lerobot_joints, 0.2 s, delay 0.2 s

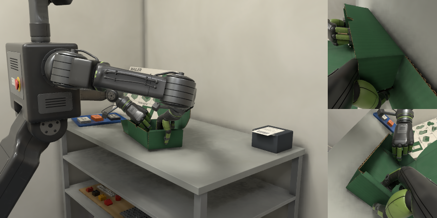R joints 77 46 -95 98 108 -44 -46, 454 -93 39, 1 8 -100, 10 99 8, 15, tips 16 29 124, 22 59 123, 6 58 122, -11 49 64, -21 42 51. L joints 42 48 -60 108 58 -40 -60, 511 123 25, 69 0 -72, 9 99 8, 0, tips 15 -36 123, 24 -48 124, 6 -51 123, -10 -43 56, -22 -42 51. Torso joints 430. Base. Camera -295 -1203 442, 55 81 -20, 83 -56 0
{"right_j1.pos": 77.0, "right_j2.pos": 45.7, "right_j3.pos": -94.8, "right_j4.pos": 97.7, "right_j5.pos": 108.4, "right_j6.pos": -43.7, "right_j7.pos": -46.3, "right_grip.pos": 16, "right_thumb_x.pos": 16.3, "right_thumb_y.pos": 28.6, "right_thumb_z.pos": 123.8, "right_index_x.pos": 22.5, "right_index_y.pos": 59.2, "right_index_z.pos": 123.0, "right_middle_x.pos": 6.0, "right_middle_y.pos": 57.9, "right_middle_z.pos": 121.6, "right_ring_x.pos": -11.4, "right_ring_y.pos": 49.1, "right_ring_z.pos": 63.8, "right_little_x.pos": -21.5, "right_little_y.pos": 42.1, "right_little_z.pos": 51.1, "left_j1.pos": 42.2, "left_j2.pos": 48.1, "left_j3.pos": -59.7, "left_j4.pos": 108.4, "left_j5.pos": 57.6, "left_j6.pos": -40.3, "left_j7.pos": -59.9, "left_grip.pos": 0, "left_thumb_x.pos": 14.8, "left_thumb_y.pos": -36.0, "left_thumb_z.pos": 123.0, "left_index_x.pos": 24.0, "left_index_y.pos": -47.8, "left_index_z.pos": 124.2, "left_middle_x.pos": 5.8, "left_middle_y.pos": -50.8, "left_middle_z.pos": 123.4, "left_ring_x.pos": -10.2, "left_ring_y.pos": -43.1, "left_ring_z.pos": 55.8, "left_little_x.pos": -22.0, "left_little_y.pos": -41.7, "left_little_z.pos": 50.7, "t1.pos": 430.1, "forward.pos": 0.0, "left.pos": 0.0, "turn_left.pos": 0.0}

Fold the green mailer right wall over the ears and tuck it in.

{"right_j1.pos": 82.9, "right_j2.pos": 43.2, "right_j3.pos": -100.5, "right_j4.pos": 99.0, "right_j5.pos": 102.5, "right_j6.pos": -44.4, "right_j7.pos": -37.2, "right_grip.pos": 0, "right_thumb_x.pos": 18.6, "right_thumb_y.pos": 59.5, "right_thumb_z.pos": 111.3, "right_index_x.pos": 21.7, "right_index_y.pos": 53.2, "right_index_z.pos": 120.0, "right_middle_x.pos": 6.0, "right_middle_y.pos": 51.9, "right_middle_z.pos": 118.6, "right_ring_x.pos": -11.0, "right_ring_y.pos": 46.3, "right_ring_z.pos": 60.4, "right_little_x.pos": -21.1, "right_little_y.pos": 41.5, "right_little_z.pos": 51.6, "left_j1.pos": 42.1, "left_j2.pos": 48.1, "left_j3.pos": -59.7, "left_j4.pos": 108.1, "left_j5.pos": 57.3, "left_j6.pos": -40.8, "left_j7.pos": -59.3, "left_grip.pos": 0, "left_thumb_x.pos": 21.2, "left_thumb_y.pos": -63.5, "left_thumb_z.pos": 110.1, "left_index_x.pos": 20.7, "left_index_y.pos": -38.9, "left_index_z.pos": 120.1, "left_middle_x.pos": 4.8, "left_middle_y.pos": -36.2, "left_middle_z.pos": 115.0, "left_ring_x.pos": -10.6, "left_ring_y.pos": -42.6, "left_ring_z.pos": 55.5, "left_little_x.pos": -21.3, "left_little_y.pos": -40.9, "left_little_z.pos": 51.5, "t1.pos": 428.6, "forward.pos": -0.1, "left.pos": -0.1, "turn_left.pos": 0.0}
